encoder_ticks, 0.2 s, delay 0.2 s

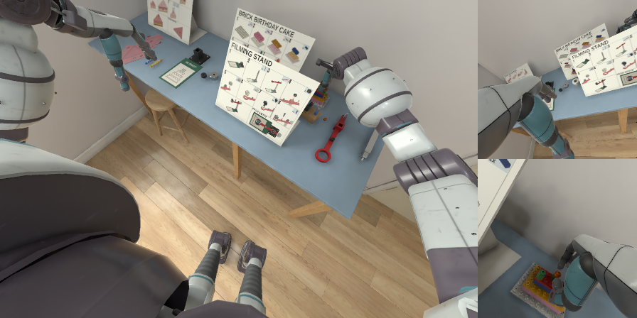R joints 76 27 -57 68 28 -60 52, 947 -179 74, 6 7 -100, 98 -21 5, 12, tips 24 35 134, 26 81 136, 9 54 91. L joints 17 57 30 136 62 -96 24, 493 449 347, 0 0 -100, -100 0 0, 119, tips 21 14 152, 30 -130 154, 6 -130 154. Torso joints 494. Base. Camera 163 19 677, 39 13 -91, 31 -95 0
2907,2351,1401,2823,2372,1361,2643,12,24,35,134,26,81,136,9,54,91,2236,2695,2390,3592,2750,951,2324,119,21,14,152,30,-130,154,6,-130,154,494,0,0,2048

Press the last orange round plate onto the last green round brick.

2910,2354,1404,2832,2374,1351,2642,12,24,35,134,26,81,136,9,55,93,2236,2695,2390,3592,2750,951,2324,119,21,14,152,30,-130,154,6,-130,154,494,0,0,2048
